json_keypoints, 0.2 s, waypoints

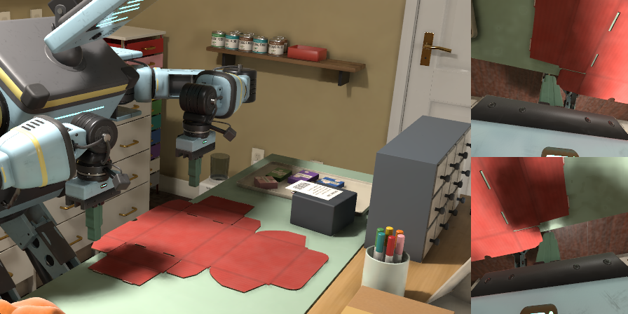R 419 -205 50, 1 0 -100, 5 -100 0, 0. L 396 175 50, 0 0 -100, 6 -100 0, 0. Base. Camera 1267 -1124 622, -48 82 -31, 85 52 6
{"right": {"points": [417.4, -204.4, 169.8, 418.3, -194.9, 49.7, 419.4, -214.8, 49.8]}, "left": {"points": [396.8, 174.3, 169.9, 396.9, 164.6, 49.8, 395.7, 184.6, 49.9]}, "base": [0.0, 0.0, 0.000]}

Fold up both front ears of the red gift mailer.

{"right": {"points": [417.0, -204.2, 168.2, 418.1, -194.4, 48.2, 419.1, -214.3, 48.3]}, "left": {"points": [396.2, 173.8, 168.1, 396.1, 164.1, 48.1, 394.9, 184.0, 48.2]}, "base": [0.2, 0.4, 0.000]}
